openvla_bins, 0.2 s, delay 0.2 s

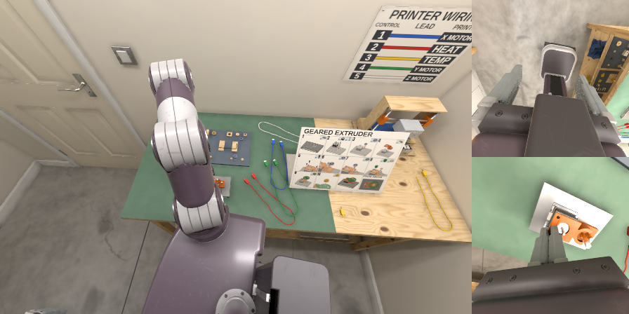R -138 114 844, 0 53 85, 87 -42 27, 5. L -466 443 467, 0 53 85, 18 -84 52, 94. Base. Head -79 58. Camera 1702, 0 -53 -85

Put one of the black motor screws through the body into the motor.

128 128 128 128 127 127 55 128 128 128 128 128 128 255 128 128 128 128 128
